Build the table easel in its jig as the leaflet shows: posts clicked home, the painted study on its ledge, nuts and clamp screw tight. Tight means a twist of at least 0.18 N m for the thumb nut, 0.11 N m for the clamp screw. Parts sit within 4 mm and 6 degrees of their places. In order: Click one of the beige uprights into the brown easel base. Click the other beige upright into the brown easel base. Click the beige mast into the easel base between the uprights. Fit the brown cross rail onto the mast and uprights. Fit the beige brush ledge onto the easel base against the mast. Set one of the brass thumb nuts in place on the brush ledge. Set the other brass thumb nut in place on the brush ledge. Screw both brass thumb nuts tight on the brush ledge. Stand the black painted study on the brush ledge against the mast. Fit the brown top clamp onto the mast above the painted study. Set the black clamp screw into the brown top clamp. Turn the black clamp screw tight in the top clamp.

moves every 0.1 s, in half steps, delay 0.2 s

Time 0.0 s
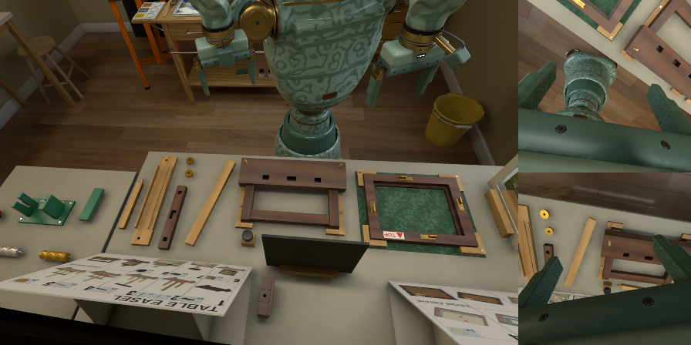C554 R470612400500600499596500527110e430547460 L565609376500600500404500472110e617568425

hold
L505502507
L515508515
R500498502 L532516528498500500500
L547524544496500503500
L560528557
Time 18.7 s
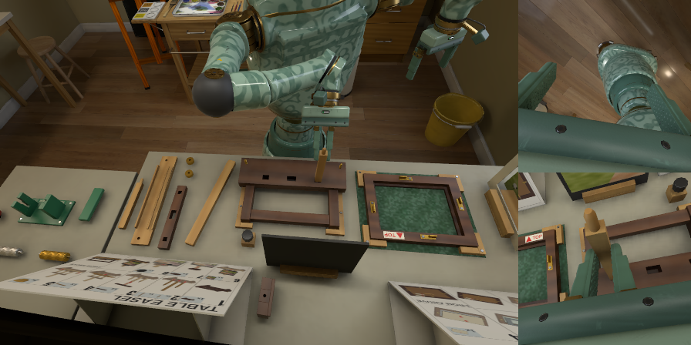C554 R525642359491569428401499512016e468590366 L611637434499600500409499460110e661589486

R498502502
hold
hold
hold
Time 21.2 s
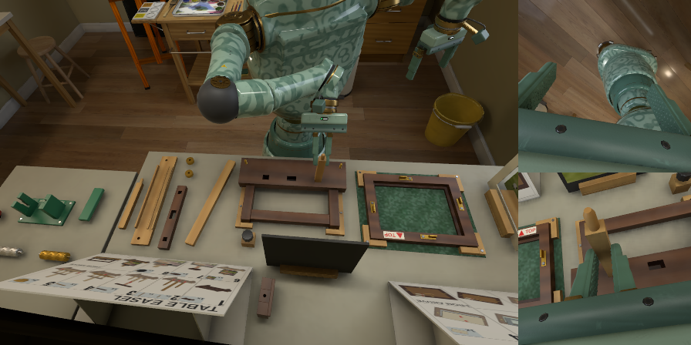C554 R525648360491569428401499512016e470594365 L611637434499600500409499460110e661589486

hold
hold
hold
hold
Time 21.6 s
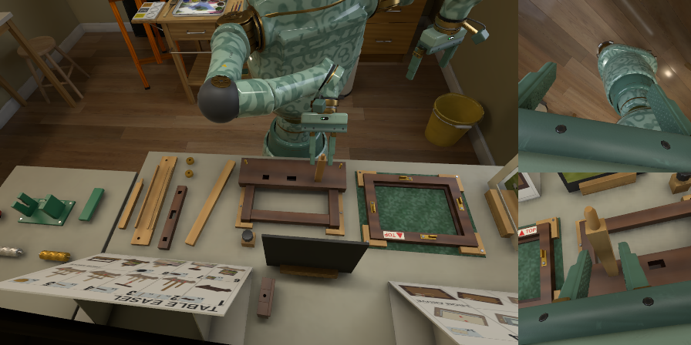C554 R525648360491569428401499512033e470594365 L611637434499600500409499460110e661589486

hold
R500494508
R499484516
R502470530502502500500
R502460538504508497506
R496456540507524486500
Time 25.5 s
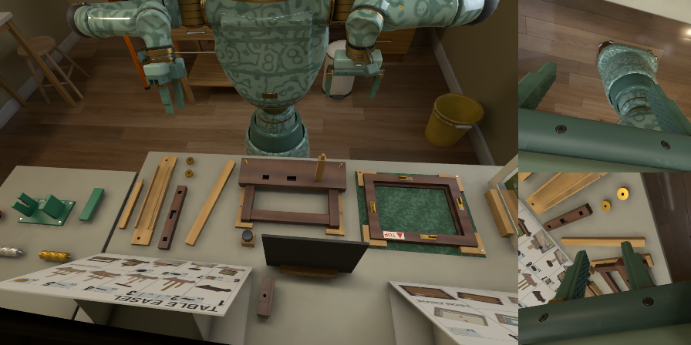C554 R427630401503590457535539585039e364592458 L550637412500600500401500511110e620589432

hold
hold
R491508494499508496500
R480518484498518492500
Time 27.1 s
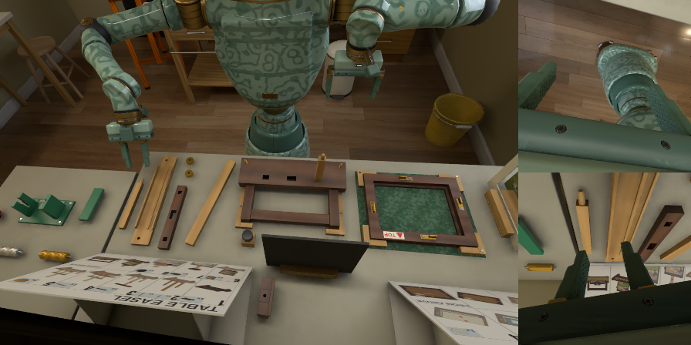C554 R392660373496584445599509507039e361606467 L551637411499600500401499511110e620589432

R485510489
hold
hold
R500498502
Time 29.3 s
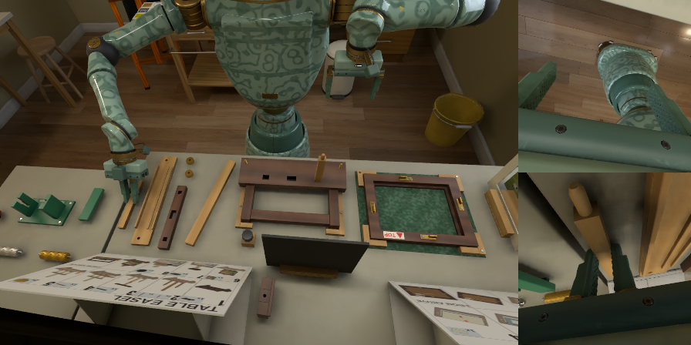C554 R383680357493582443599500487017e366614454 L551637411499600500401499511110e620589432

hold
R500490500
R502478500498498502500
R510458500498488509500
R524440499500474518500
R545428499499456535500
R565424499500440549500
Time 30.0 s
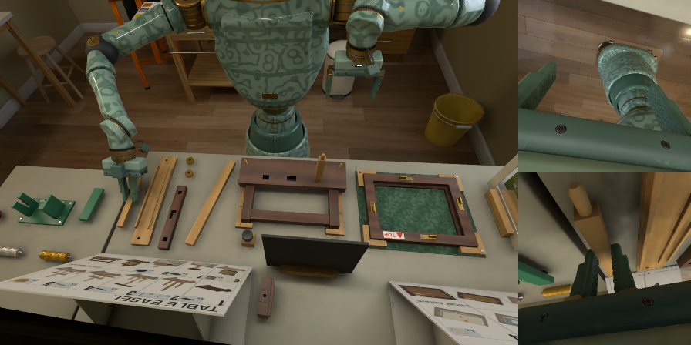C554 R384675357492581442599502490017e366613455 L551637411499600500401499511110e620589432

R579428498499430555500
R587436499501428555500e514470469
R596444501501430557500e524470456
R602448502502430559500e529472451
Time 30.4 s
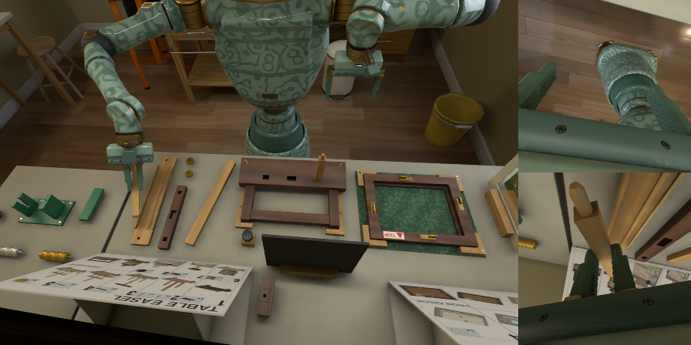C554 R396661357491579439590532529017e367608452 L551637411499600500401499511110e620589432

R609452503502428561500e538472444
R613458504502430561500e547470438
R611464504502432559500
R609468507503434556500
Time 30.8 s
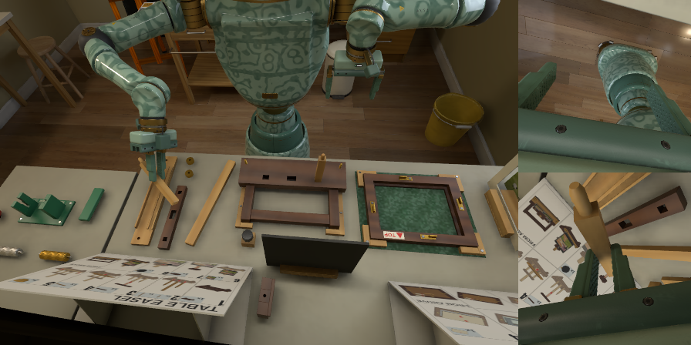C554 R420649357490576435536563569017e375600439 L551637411499600500401499511110e620589432

R607474507503436556500
R612478508503438556500
R614482510504436558500
R615488512504436560500
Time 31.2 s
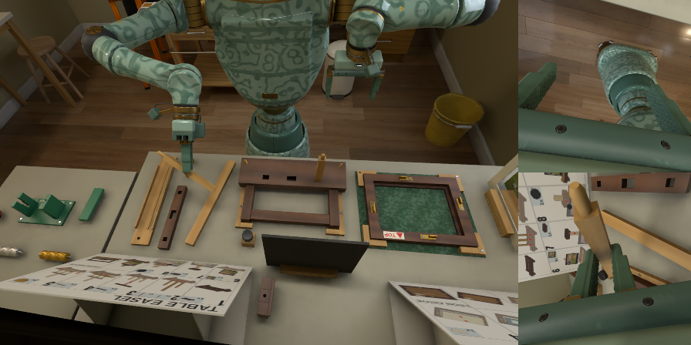C554 R440643357490574433482565574017e384596430 L551637411499600500401499511110e620589432

R613492514504434560500
R614498518504436560500
R611506523504436558500
R603512524503440556500
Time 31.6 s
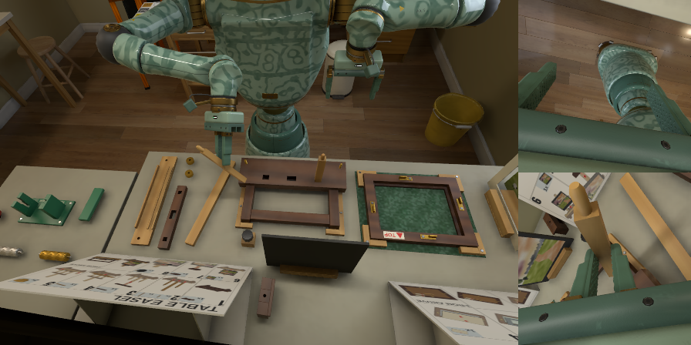C554 R464641359490572431427542554017e402590419 L551637411499600500401499511110e620589432

R575512520502454542500
R548508515503470526500
R522504508502484512500
hold
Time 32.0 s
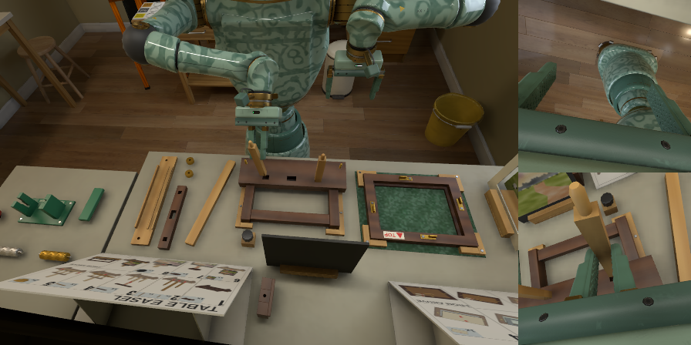C554 R485643363491571430402506519017e421587413 L551637411499600500401499511110e620589432

hold
hold
R497506496500502500500
R495512493
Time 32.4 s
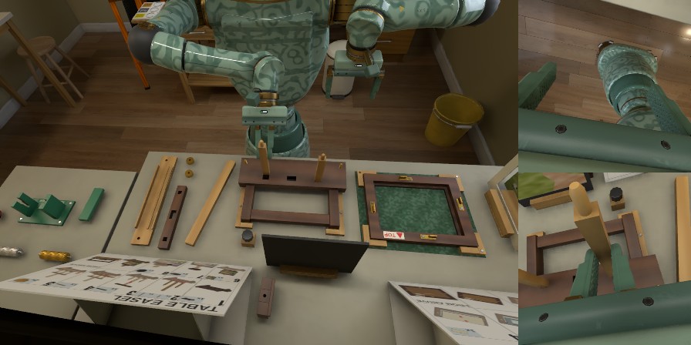C554 R488643364492571430401500511017e423588412 L551637411499600500401499511110e620589432

R495514495
R496510499
R498506502
hold
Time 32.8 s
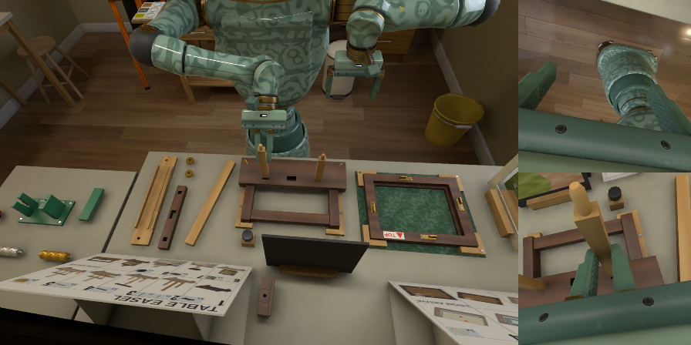C554 R487646363492571430401500512017e423589412 L551637411499600500401499511110e620589432

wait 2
R500500500
R500504502
R498506502
R499508504
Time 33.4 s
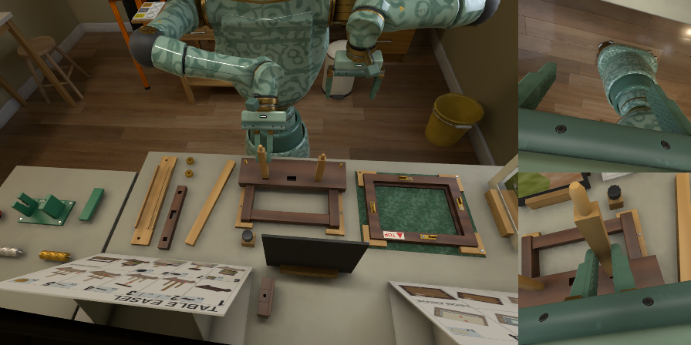C554 R487646363492571430401500512017e423590412 L551637411499600500401499511110e620589432

R499510504
R501510504
R500508502
R500508502
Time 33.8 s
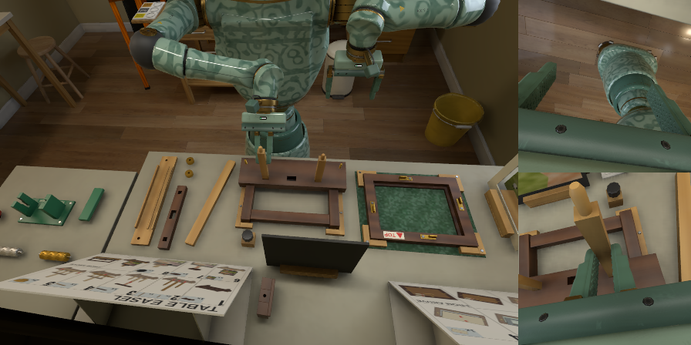C554 R487648364492571430401500512017e423591412 L551637411499600500401499511110e620589432

R500506502
hold
hold
hold
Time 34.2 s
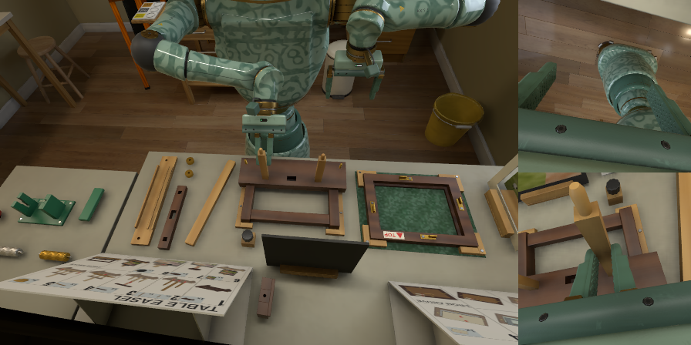C554 R487650364492571430401500512017e423592412 L551637411499600500401499511110e620589432

R500504502
R501512504
R501520506
R501522506
R501520504
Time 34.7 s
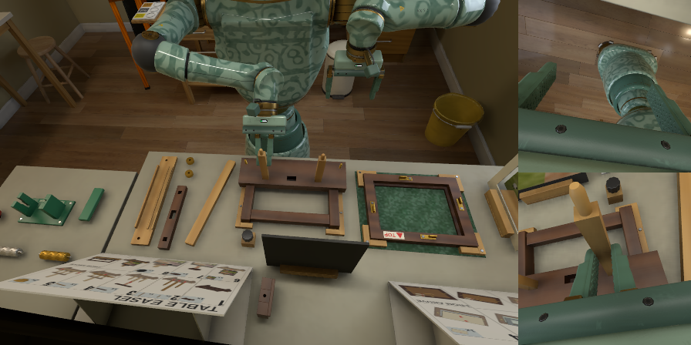C554 R487651364491571430401500512017e424593412 L551637411499600500401499511110e620589432

R501516504
hold
R501514504
hold
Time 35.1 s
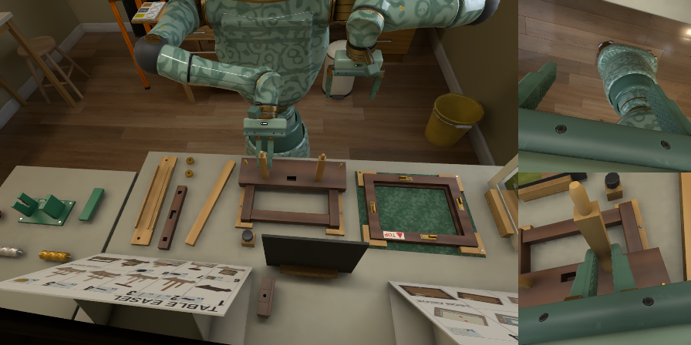C554 R487654365491570429401500512017e424594411 L551637412499600500401499511110e620589432

hold
R500510502
R500504502
R500500502
R500496500
hold
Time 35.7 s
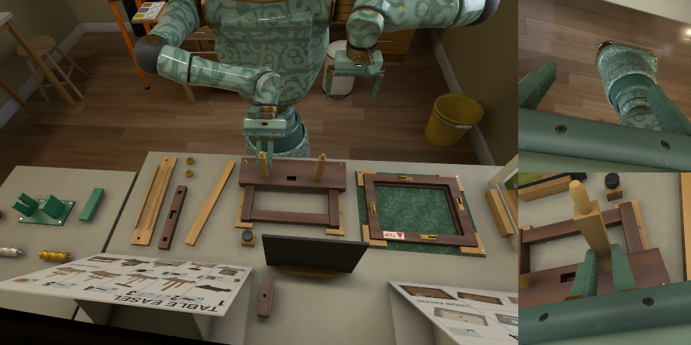C554 R487654364491570429401500512017e424594411 L551637412499600500401499511110e620589432

hold
R500496502500500500517
R500498502
R500500502
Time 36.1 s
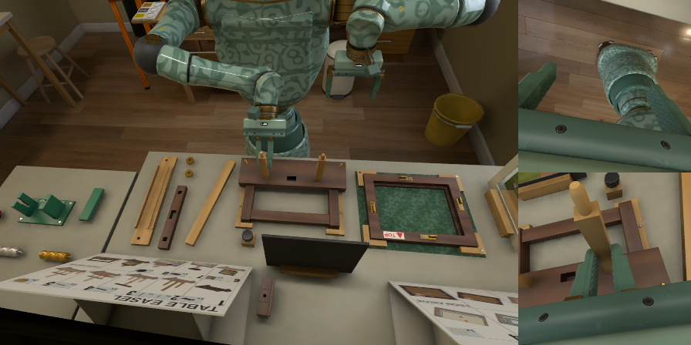C554 R487654364491571430401500512017e424594411 L551637411499600500401499511110e620589432

R500502502
hold
hold
hold
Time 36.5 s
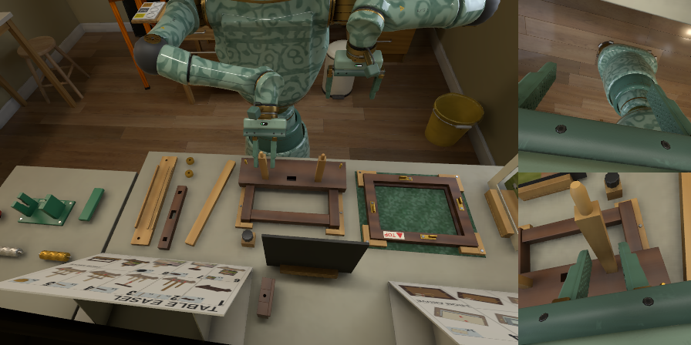C554 R487654365491571430401500512034e424594411 L551637411499600500401499511110e620589432

hold
R500492508
R501484516
R502470530499504496500
R500462539498510492514
R489462539494526479500
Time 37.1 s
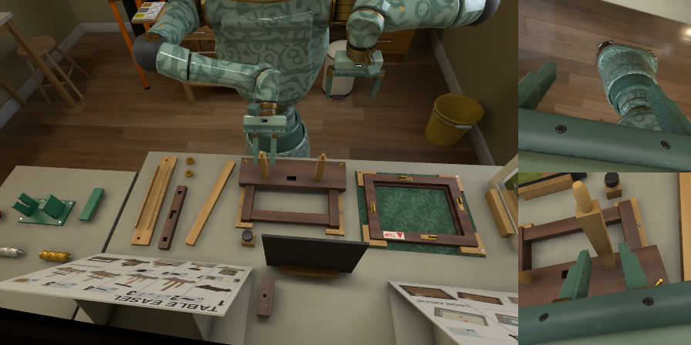C554 R487652367491571430401500513034e424593412 L551637411499600500401499511110e620589432

R478470533491540463500e487466509
R468482523490552451500
R462492514491560445500
R458500504490564441500
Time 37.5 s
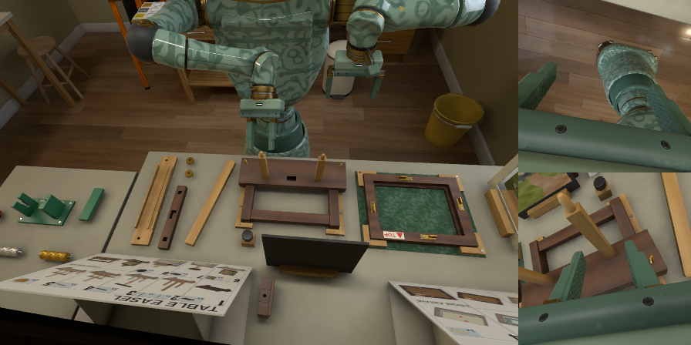C554 R484645375490569428410525537048e421585413 L551637411499600500401499511110e620589432

R457506498490564439500
R456512493492564438500
R455516489494566438500
R454518483493568436500
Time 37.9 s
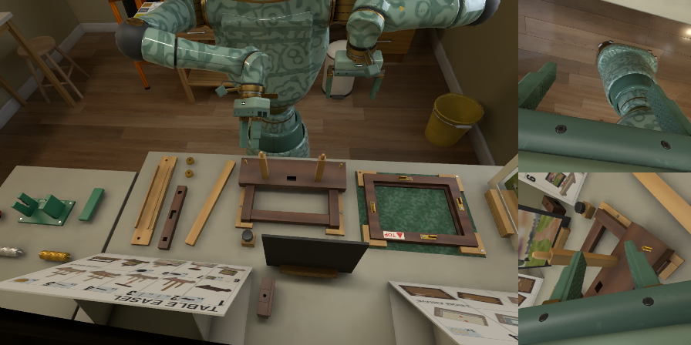C554 R476646375487568428447556563048e416585414 L551637411499600500401499511110e620589432

R455522480493570436500
R457524478493570436500
R459524478494568438500
R458526476494570440500
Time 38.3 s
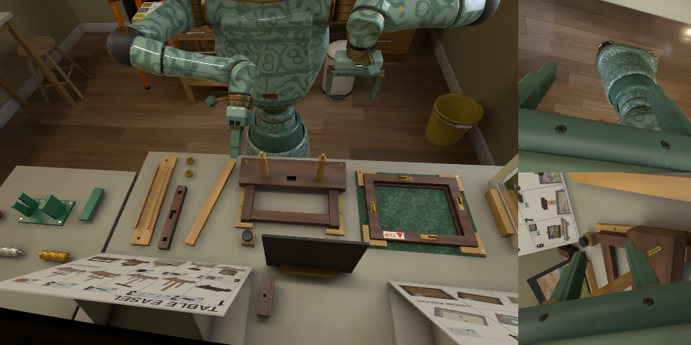C554 R467650371484571432511570571048e408591416 L551637411499600500401499511110e620589432

R460526475493570442500
R462526475493572442500
R464526475494572442500
R466524474493572444500
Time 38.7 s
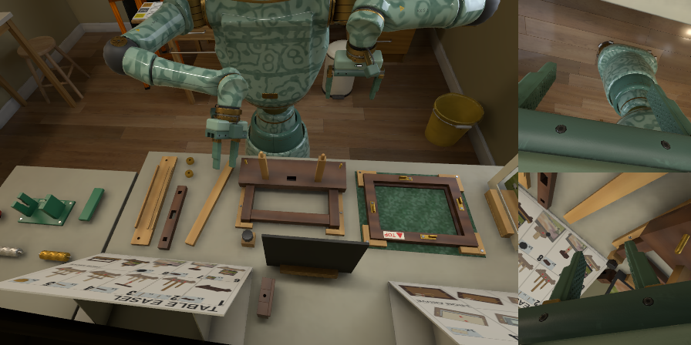C554 R457656365482575437575552541048e400599419 L551637411499600500401499511110e620589432

R467524476493572446500
R469522478494572450500
R473520479495568454500e495516503
R482516483495552466500e500508500
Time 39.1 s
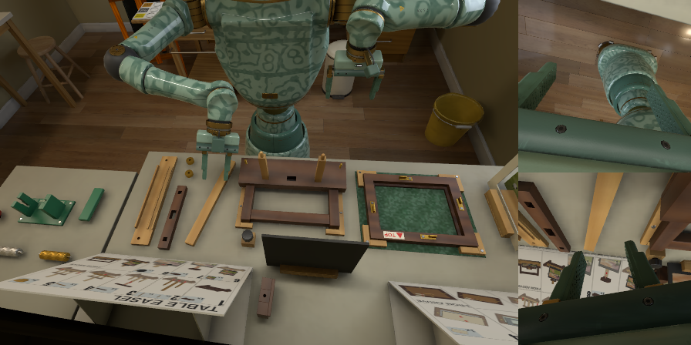C554 R451661361481579442597522498048e397604420 L551637411499600500401499511110e620589432

R488510490496534478500
R493504497498516490500
hold
hold
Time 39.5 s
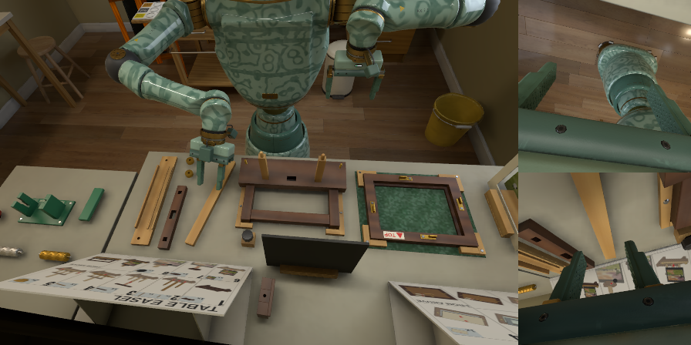C554 R447664358479582447594501465048e397607421 L551637411499600500401499511110e620589432

hold
R499510494
R493524485
R489542476498500498500
R486552470
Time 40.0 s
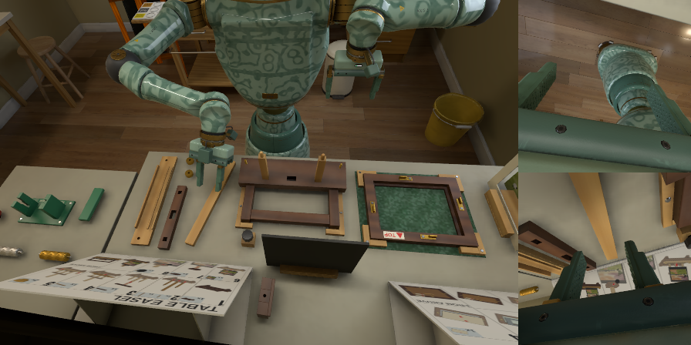C554 R447666357479582447593500464048e397607421 L551637412499600500401499511110e620589432

R488552470
R491542473
R492530481
R495520487
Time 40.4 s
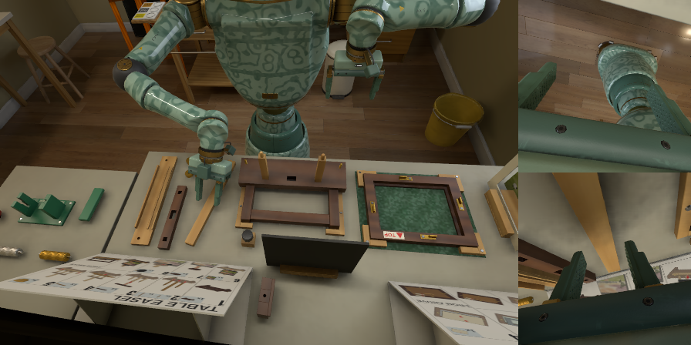C554 R444676351480582446593500464048e398614421 L551637411499600500401499511110e620589432

R496510493
hold
hold
hold
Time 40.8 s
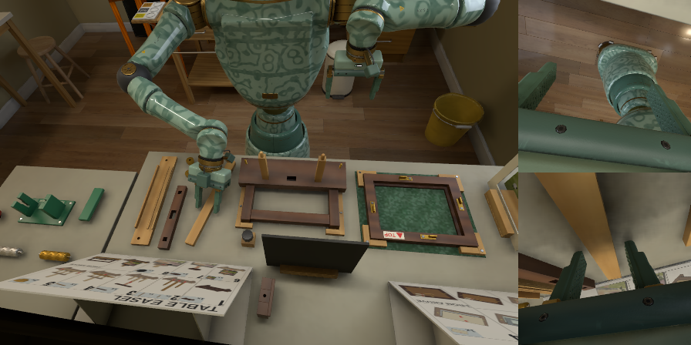C554 R443680348480582446593500464048e400617420 L551637411499600500401499511110e620589432

R500498502500500500460
R500500502500500500460
R500500502500500500469
hold
hold
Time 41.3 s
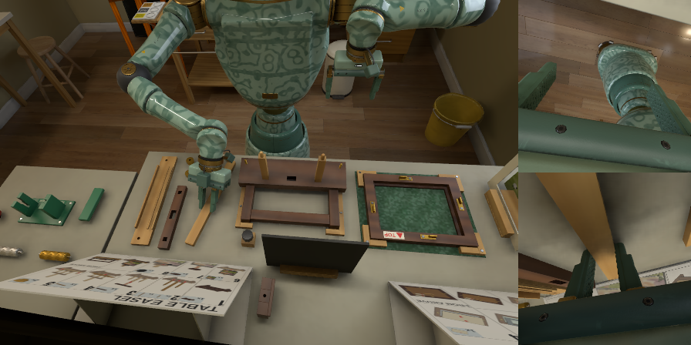C554 R443680348480582446593500464025e399617421 L551637411499600500401499511110e620589432

hold
R500488500
R502474500500496502500
R510448500502484512500
R520426500505468524500
R534410497507448535500e512440487
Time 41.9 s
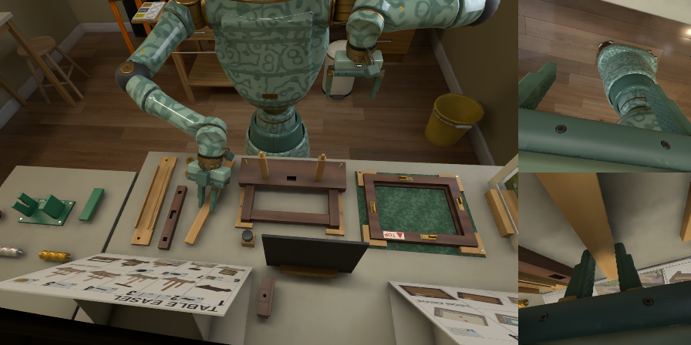C554 R443677348480582446594501466025e399616421 L551637411499600500401499511110e620589432

R542404496509434545500e523434483
R548404496509428553500e529436484
R553406498509424555500e534440485
R556410497509424557500
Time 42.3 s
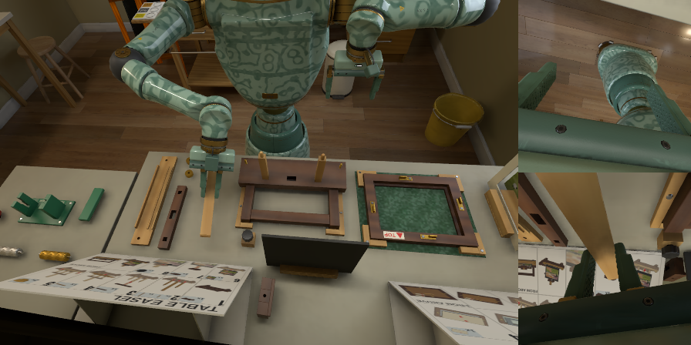C554 R451658347481579442596528506025e401605418 L551637411499600500401499511110e620589432

R556418497509426557500
R558426496509426557500
R560432496509428557500
R563440500508428560500
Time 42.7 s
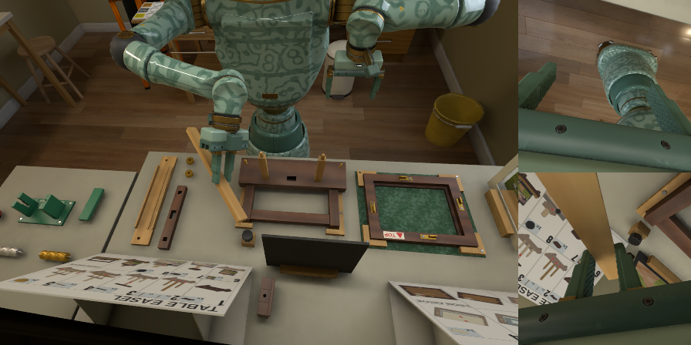C554 R462640347482576438561558554025e409593415 L551637411499600500401499511110e620589432

R566448501508428560500
R568460503508428562500
R569470507508428562500
R568482513506428562500
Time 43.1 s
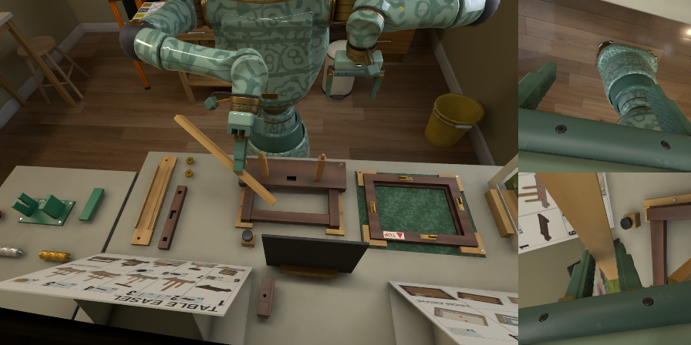C554 R476629346484573434499567575025e419586414 L551637411499600500401499511110e620589432

R569494517508428560500
R568510525508430562500
R567524531508430562500
R563536538508430560500
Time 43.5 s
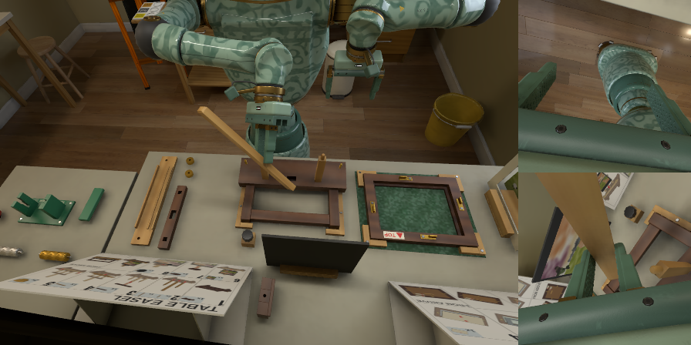C554 R490626349487572431436547561025e429584412 L551637411499600500401499511110e620589432

R556542544507436556500
R542536538507450544500
R528526527504466528500
R513514516503482514500
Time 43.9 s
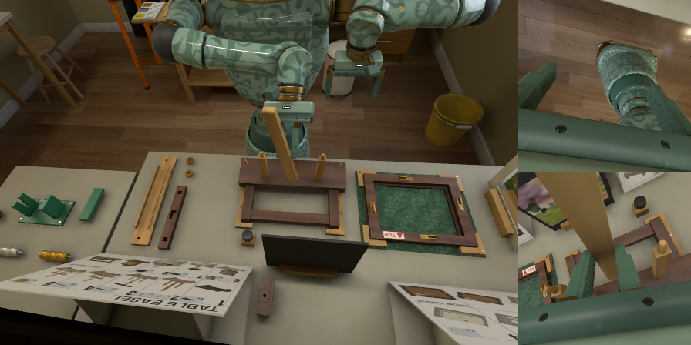C554 R503634356490571430403510523025e438587412 L551637411499600500401499511110e620589432

hold
hold
hold
R498500502
